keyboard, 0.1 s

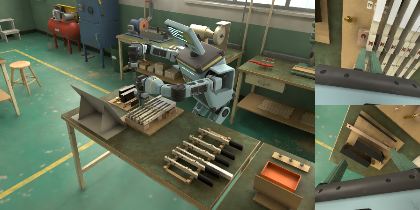R -180 810 1863, 0 100 0, 10 0 -99, 110. L -105 941 1602, 0 100 0, 77 0 -64, 12. Base. Camera 1032, 1 50 86, 100 -1 0

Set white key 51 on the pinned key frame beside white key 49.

L> f2 x12
